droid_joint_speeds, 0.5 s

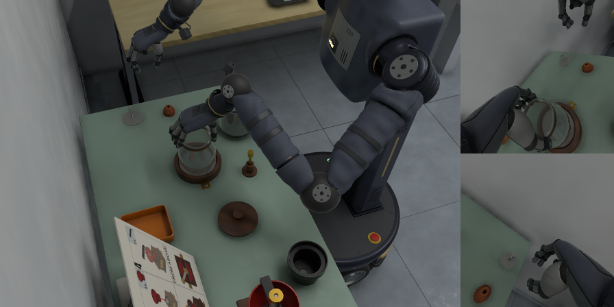R joints 77 55 -78 107 -134 66 -122, 610 -240 151, 14 0 -99, 99 0 14, 32, tips 15 23 124, 24 70 125, 6 70 125, -10 40 66, -21 39 60. L joints 53 24 -53 110 35 -90 42, 536 42 119, 0 0 -100, -94 34 0, 77, tips 15 -1 124, 21 -93 125, 4 -93 125, -12 -87 122, -27 -90 109. Torso joints 620. Camera 725 893 1107, -20 -60 -77, -95 31 1

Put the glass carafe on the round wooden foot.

[0.00, 0.00, 0.00, 0.00, 0.00, 0.00, 0.00, 0.67, 0.000, 0.000, 0.000, 0.000, 0.000, 0.000, 0.000, 0.000, 0.000, 0.000, 0.000, 0.000, 0.000, 0.000, 0.000, 0.00, 0.00, 0.00, -0.01, 0.00, 0.00, 0.00, 0.04, 0.000, 0.042, -0.001, 0.001, -0.030, 0.000, 0.000, -0.027, 0.000, 0.000, -0.029, 0.000, 0.001, -0.015, -0.006, 0.000]
